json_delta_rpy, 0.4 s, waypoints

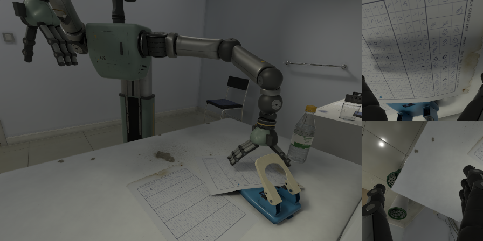R 554 80 1175, 0 0 -100, 0 100 0, 126, tips 0 -75 145, 23 74 147, 0 74 147, -23 74 147. L 354 750 832, 10 2 -99, -20 98 0, 126, tips 0 102 125, 23 -102 129, 0 -101 129, -23 -102 128. Camera 998 614 1206, -91 -24 -34, -27 96 5

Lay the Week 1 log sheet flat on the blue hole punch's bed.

{"right": {"position": {"x": 0.2, "y": 0.2, "z": -0.4}, "rotation": {"roll": -0.1, "pitch": 0.0, "yaw": 0.0}}, "left": {"position": {"x": -26.6, "y": 38.8, "z": 2.2}, "rotation": {"roll": 2.6, "pitch": 3.4, "yaw": -23.3}, "thumb": {"thumb_x": 0.0, "thumb_y": 1.3, "thumb_z": -1.0}, "index": {"index_x": 0.0, "index_y": 0.1, "index_z": -0.6}, "middle": {"middle_x": 0.0, "middle_y": -1.9, "middle_z": -0.9}, "ring": {"ring_x": 0.0, "ring_y": 0.9, "ring_z": 0.0}}}
